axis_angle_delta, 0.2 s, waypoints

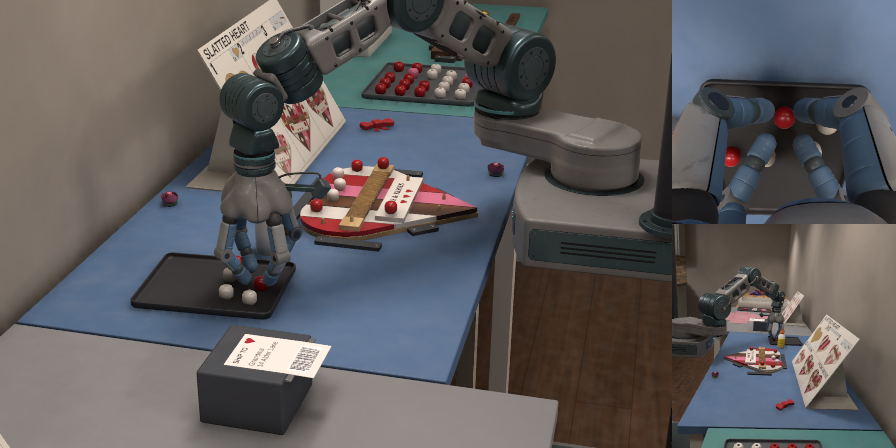R 523 316 39, 0 0 -100, 63 78 0, 32, tips 0 -25 157, 26 0 157, 0 26 157, -25 0 157. Base. Camera 2 1707 783, 25 -87 -41, -96 -27 -1

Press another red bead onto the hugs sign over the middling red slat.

position: 0.0 0.0 -1.3; rotation: 0.80 -0.58 -0.14 0.1; gripper: 2.7; thumb: 0.0 0.1 0.0; index: -0.1 0.0 0.0; middle: 0.0 -0.1 0.0; ring: 0.2 0.0 0.0
base: 0.0 0.0 0.0
